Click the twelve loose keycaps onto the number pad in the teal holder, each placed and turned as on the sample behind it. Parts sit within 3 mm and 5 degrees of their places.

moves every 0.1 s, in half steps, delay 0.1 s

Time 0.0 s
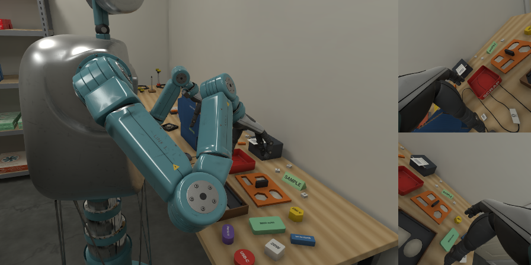C522 R536584418500600500595500530096t515488623i521606624m504606625e501575350 L510593505500600500405500470096t515512623i521394624m504394625e443601500

hold
Lm500502500
Li498500500m500519499
Li496500500m500544485
Li495500500m501554462
Lm502540457
Li498500500m502516470
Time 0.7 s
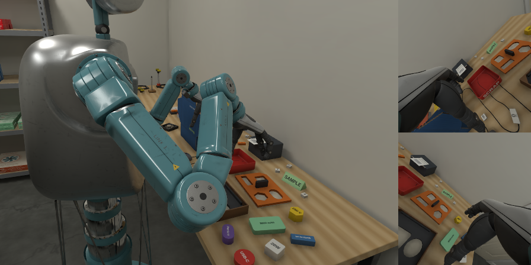C522 R536584418500600500595500530096t515488623i521606624m504606625e501575350 L510593505500600500405500470076t515512623i517395624m505448598e443601500

Lm501504488
Lm500501494
Li500501500m500500495
R506494502e507490499 L507500505t500494501i500506501e504498512
R514486503e517476496 L519498512t500489501i500511501e511494531
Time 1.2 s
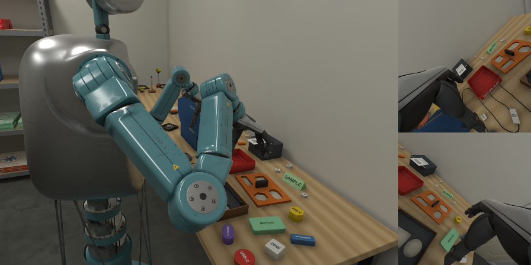C522 R537584418500600500595500530096t515488623i521606624m504606625e502574350 L510593505500600500405500470069t515511623i516398624m506456574e444601501

R529470508501496498500e528458494 L541496526501492498500t500488501i500514498e526486552
R546454515501490498500e539448501 L567494543501482498500t500489499i500514492e543476570
R561436519501482498500e543450516 L589492556501472498500t500489493i500513484e558460580
R573424522501476498500 L604492567501462498500t500487485i500511486e566444581
R578420521501474498500 L611490572501456498500t500490484i501510491e570430577
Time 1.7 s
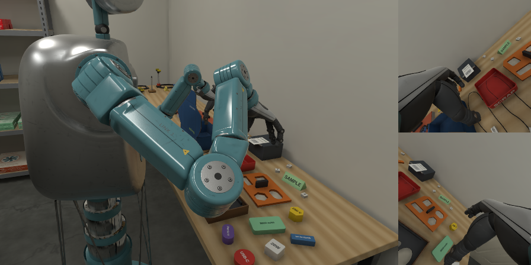C522 R548572422501600500592499539096t515488623i521606624m504606625e512562353 L526591515500600501410501456039t516492620i516420613m506456574e456592519

R580418522501472498500 L613490573500454496500t500492489i501510497e570418566
R575422522503474499500 L608490568500458496500t501489495i501506499e566414551
R568430519503480499500 L598492562502464496500t501490498i500505500e561414536
R550446514502486496500 L574492550502476496500t501496500i500501500e546430519
R533464509502492496500 L549494533502486496500t500501499i500502499m500500499e529456503
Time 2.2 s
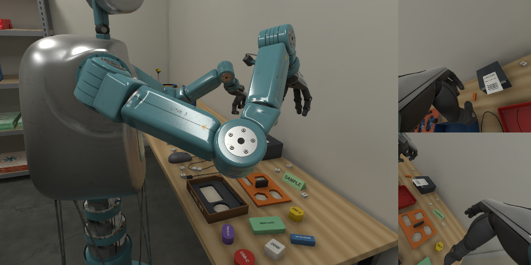C522 R568552427501600502581498558096t515488623i521606624m504606625e522550364 L554589533501600502433502426017t517476606i517431607m506456574e473571531

R517482505 L526496515t500503500i500503500m500500501
R506494500 Lt500497500m500500501
hold
Lt501496500
L500502500t500500499i500502500
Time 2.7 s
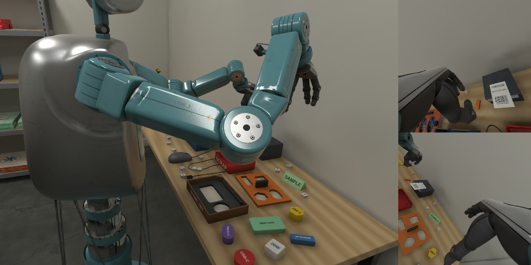C522 R571548428503600502580497560096t515488623i521606624m504606625e523548366 L559588537502600502436503423014t517474606i517434608m506456575e475568531

Lt500499500i500500501e501508487
L500500500i500501500m500500499e503518467
Lt501497499i501503498m500500497e504524454
Lt501499500i500499500m500501500e506522448
Lm500500501e507518447
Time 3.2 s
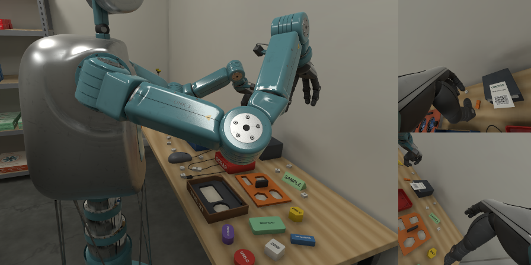C522 R571549428503600502580497560096t515488623i521606624m504606625e523548366 L559588537502600502436503424011t517472606i518436607m506456573e476572522

Le506514444
Le507510442
Le504504458
hold
hold
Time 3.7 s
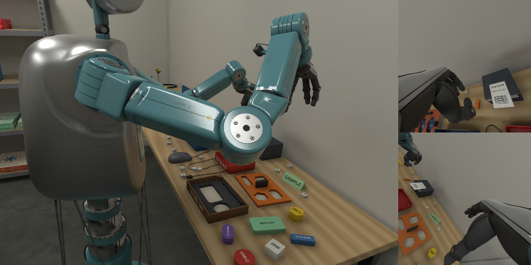C522 R571548428503600502580497560096t515488623i521606624m504606625e523548366 L559588536502600502436503424012t518472606i517434608m506456574e477574511

L500502500
hold
hold
B501498493
B503493479
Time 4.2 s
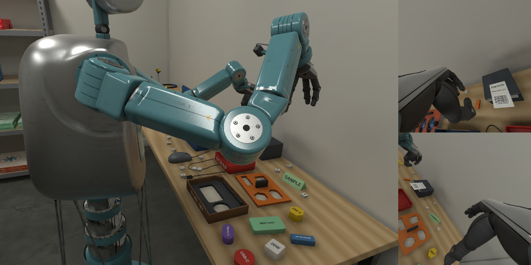C522 R571549428503600502580497560096t515488623i521606624m504606625e522548365 L559589536502600503436503424012t518472606i517434608m506456574e478574510

B505488463
B507484450
B508481441
B508479435
B508478432
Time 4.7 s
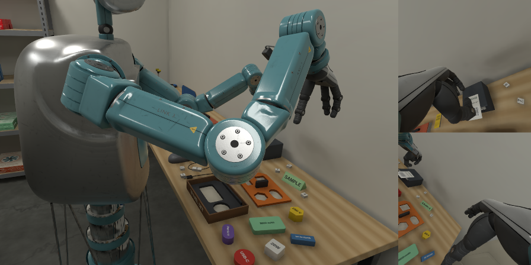C522 R572549395503600502589497545096t515488623i521606624m504606625e511548338 L579589503503600502423503436012t518472606i517434608m506456574e496574490

B508479434
B508481439
B507484448
B505488461
B503492475
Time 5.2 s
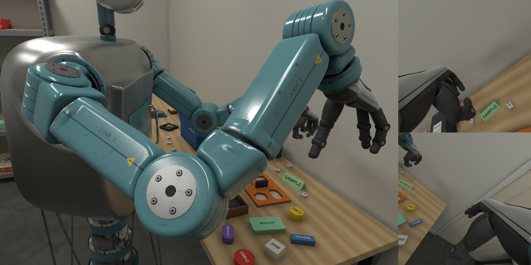C522 R564549351503600501597496523096t515488623i521606624m504606625e494548312 L596589455503600502410503456012t518472606i517434608m506456574e512574463

hold
hold
hold
hold
hold
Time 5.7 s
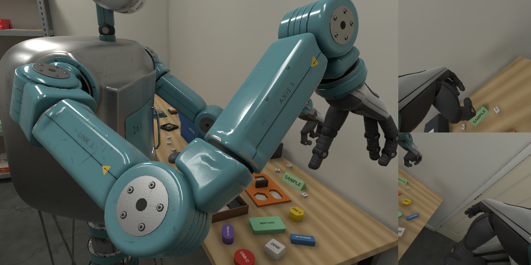C522 R562548347503600501598497521096t515488623i521606624m504606625e492548310 L597589450503600501409503458012t518472606i517434608m506456574e512574462

L500512500e500504511
L500530500e499510523
L502556501e496518537
L501580498e494522545
L501602498e492520551
